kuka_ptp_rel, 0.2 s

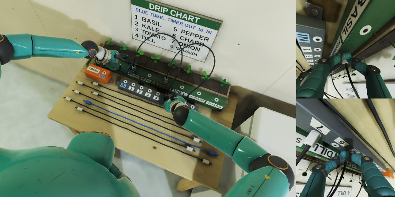R joints 63 48 -82 98 21 -38 -45, 542 -85 773, 61 36 -71, -69 67 -25, 0, tips 0 -10 145, 12 -4 142, -12 15 147. L joints 74 51 -89 76 -73 18 42, 611 134 800, 44 -54 -72, 89 39 26, 0, tips 0 11 144, 12 5 141, -12 -14 147. Torso joints 480. Base. Camera 91 -140 1567, 45 15 -88, 38 -92 3

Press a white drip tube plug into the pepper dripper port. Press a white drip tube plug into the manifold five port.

R: PTP_REL {A1 0.12, A2 0.26, A3 -0.02, A4 0.52, A5 0.28, A6 -0.27, A7 -0.01}
R: GRIP(2.7)
R: SET_thumb({thumb_x 0.0, thumb_y -3.2, thumb_z 0.1})
R: SET_index({index_x 0.0, index_y 3.1, index_z 0.4})
R: SET_middle({middle_x 0.0, middle_y 3.3, middle_z -0.1})
L: PTP_REL {A1 0.37, A2 0.37, A3 -0.43, A4 0.67, A5 -0.34, A6 -0.10, A7 0.82}
L: GRIP(2.9)
L: SET_thumb({thumb_x 0.0, thumb_y 3.1, thumb_z 0.4})
L: SET_index({index_x 0.0, index_y -2.7, index_z 0.6})
L: SET_middle({middle_x 0.0, middle_y -2.8, middle_z 0.3})
